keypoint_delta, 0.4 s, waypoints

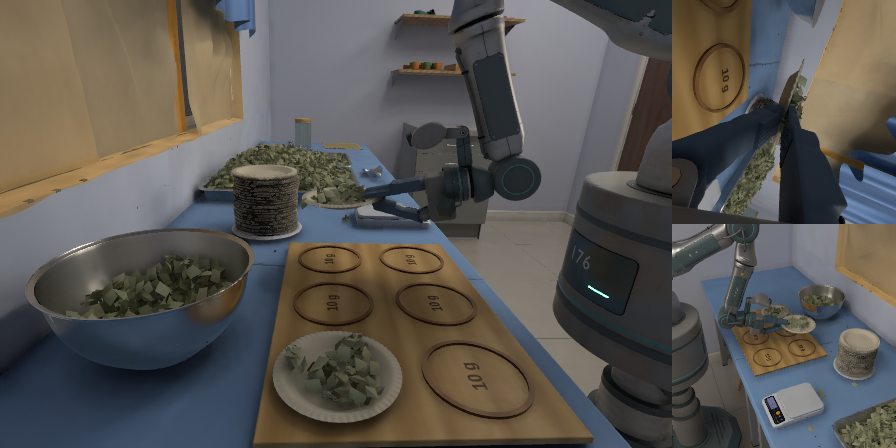R 73 186 689, -95 23 19, -23 -97 4, 2. Base. Camera 342, 1 33 94, 100 -3 0

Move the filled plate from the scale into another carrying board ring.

R499499399502494511504503512 B500500500
